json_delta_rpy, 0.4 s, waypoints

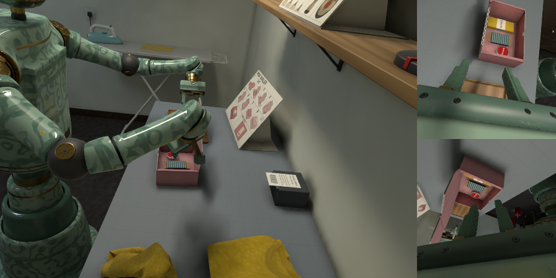R 551 -199 209, -9 56 -82, -79 -54 -28, 31. L 612 203 176, -1 -72 -69, -100 1 1, 61. Base. Camera 508 -962 695, 14 86 -49, 99 -10 11

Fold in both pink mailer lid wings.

{"right": {"position": {"x": 28.1, "y": 14.9, "z": 18.8}, "rotation": {"roll": 8.7, "pitch": 10.0, "yaw": -10.3}}, "left": {"position": {"x": 15.4, "y": -16.7, "z": 4.7}, "rotation": {"roll": -1.4, "pitch": -0.1, "yaw": 0.5}}, "base": {"forward": -0.2, "left": 0.0, "turn_left": 0.0}}
